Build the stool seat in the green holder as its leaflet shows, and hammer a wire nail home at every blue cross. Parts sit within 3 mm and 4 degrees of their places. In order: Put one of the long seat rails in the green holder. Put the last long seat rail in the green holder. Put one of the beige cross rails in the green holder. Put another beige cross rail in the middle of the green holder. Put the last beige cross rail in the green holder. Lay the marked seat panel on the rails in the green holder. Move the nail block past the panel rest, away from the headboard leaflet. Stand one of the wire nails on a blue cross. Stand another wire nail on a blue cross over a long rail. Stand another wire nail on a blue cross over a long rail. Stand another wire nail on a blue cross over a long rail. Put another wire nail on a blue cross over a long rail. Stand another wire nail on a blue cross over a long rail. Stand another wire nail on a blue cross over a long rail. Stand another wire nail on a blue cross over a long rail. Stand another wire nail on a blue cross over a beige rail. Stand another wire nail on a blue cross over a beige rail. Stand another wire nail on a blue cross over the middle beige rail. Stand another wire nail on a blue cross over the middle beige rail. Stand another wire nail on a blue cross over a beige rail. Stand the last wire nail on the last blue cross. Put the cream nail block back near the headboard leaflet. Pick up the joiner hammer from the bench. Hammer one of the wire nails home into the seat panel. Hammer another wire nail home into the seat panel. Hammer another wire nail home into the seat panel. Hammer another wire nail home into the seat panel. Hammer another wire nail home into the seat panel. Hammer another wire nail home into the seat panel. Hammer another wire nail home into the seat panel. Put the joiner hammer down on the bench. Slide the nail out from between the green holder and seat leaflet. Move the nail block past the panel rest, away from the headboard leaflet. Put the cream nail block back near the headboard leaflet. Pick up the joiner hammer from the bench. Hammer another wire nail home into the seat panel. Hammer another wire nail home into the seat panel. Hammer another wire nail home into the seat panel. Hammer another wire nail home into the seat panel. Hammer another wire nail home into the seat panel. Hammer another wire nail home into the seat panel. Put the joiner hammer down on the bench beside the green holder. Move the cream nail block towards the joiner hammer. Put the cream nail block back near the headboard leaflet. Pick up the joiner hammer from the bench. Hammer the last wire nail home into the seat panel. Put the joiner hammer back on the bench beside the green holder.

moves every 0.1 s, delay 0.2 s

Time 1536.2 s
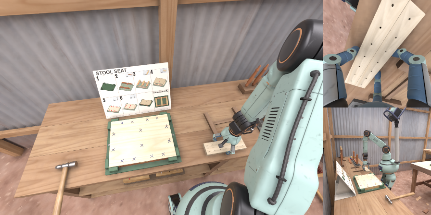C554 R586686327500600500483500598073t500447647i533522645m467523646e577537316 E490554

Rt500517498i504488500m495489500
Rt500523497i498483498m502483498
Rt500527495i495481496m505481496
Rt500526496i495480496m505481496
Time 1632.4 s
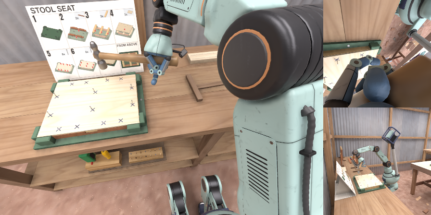C554 R492581337482580443491441420029t500499636i478485584m534480559e535523292 E490554

E510495
E535482
E565466
E587456
E587456
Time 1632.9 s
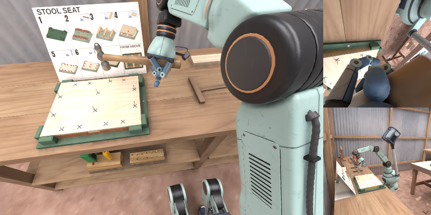C553 R497582337479580444488441420029t500499636i478485584m534480559e538524290 E493553

E566467
hold
hold
Ri535527437
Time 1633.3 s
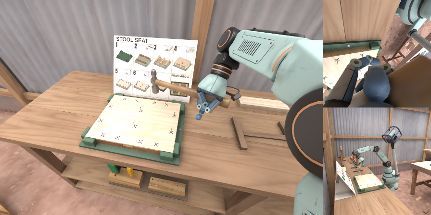C542 R532585329461580455461441429029t500499636i478485584m534480559e555527271 E513543

Rm445520459
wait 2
R501500501i536526438
R502505503505498502500i535526437
R503511507507497503500
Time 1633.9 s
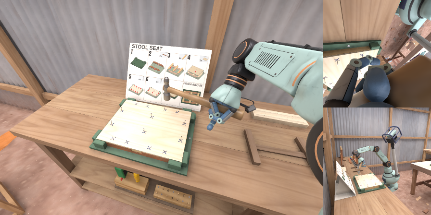C541 R538586327459580457457441431029t500499636i478485584m534480559e557528267 E516541

R504517509507495503500i535526437
R505520511508494504500m445520460
R504518510508495504500i535527436
R503513507507497503500
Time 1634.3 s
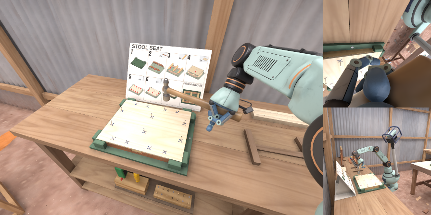C541 R539591329460582459462444426029t500499636i478486584m534480559e557529269 E516541

R502506504505498502500
hold
hold
hold
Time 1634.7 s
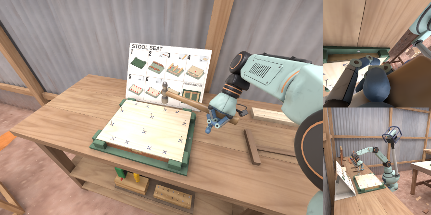C541 R540597333460583462467448421029t500499636i478486584m535480559e558531271 E516541

hold
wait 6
R498503501
R497507502502501501500
R497509503502502500500
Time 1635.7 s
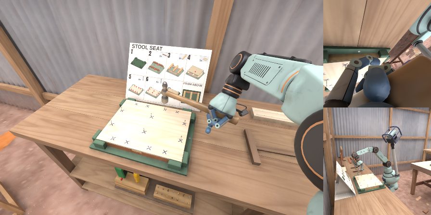C541 R540597333460583462467448421029t500499636i478486584m535480559e558531271 E516541

R497507503
R498504502
hold
hold
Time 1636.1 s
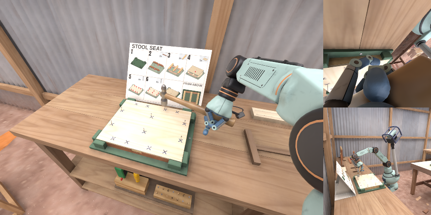C541 R539601334461584462465448422029t500499636i478485584m535480559e557532272 E516541

R501498500
hold
hold
hold
R498497501501502502500
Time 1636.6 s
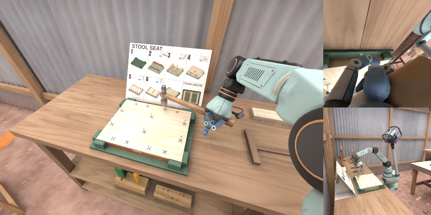C541 R539602334461584462465449422029t500499636i478485584m535480559e557532272 E516541

R497496502501504503500
R498497501501503503500
hold
hold
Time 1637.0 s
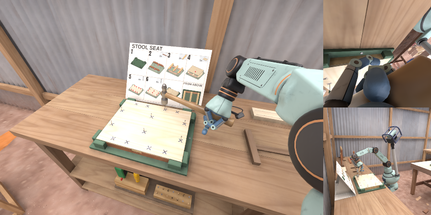C541 R538601334459583463463447424029t500499636i478485584m535480559e558532272 E516541

hold
R498450501520497512500
R496419500532494519500
R500492496509499505500
R504592498477505487500
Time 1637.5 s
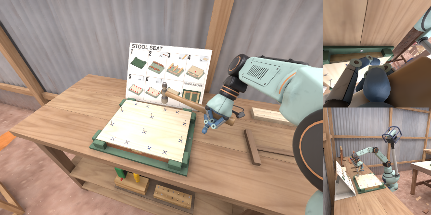C541 R537594334454583469467451419029t500499636i479485585m535480559e558528267 E516541

R501547504488502495500
R497425503523496514500
R499441496519498510500
R503558496486503491500
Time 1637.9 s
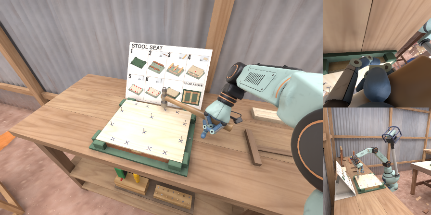C541 R537603333455583465466449421028t500499636i479486585m535480559e558530268 E516541

R502570504481503490500m445521460
R498458504513498509500
R498422497524496514500
R502521495497501497500
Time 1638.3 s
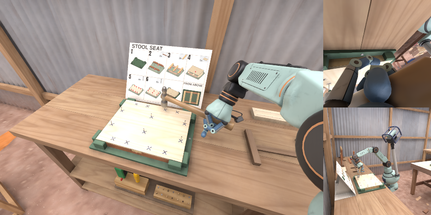C541 R538604333457583464465448422028t500499636i480486585m535480559e558531269 E516541

R503585502478505488500
R499499504501500502500
R497414500526495515500
R501482495507499503500
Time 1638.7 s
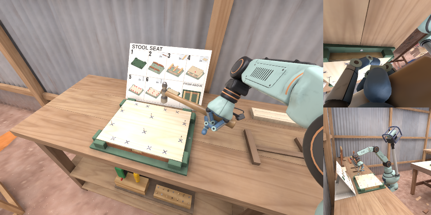C541 R538604333457583465464448422028t500499636i480486584m535480558e558531270 E516541

R504584499478505488500i533526436
R501535505492502497500m446522460
R497420502524495515500
R499451495515498508500
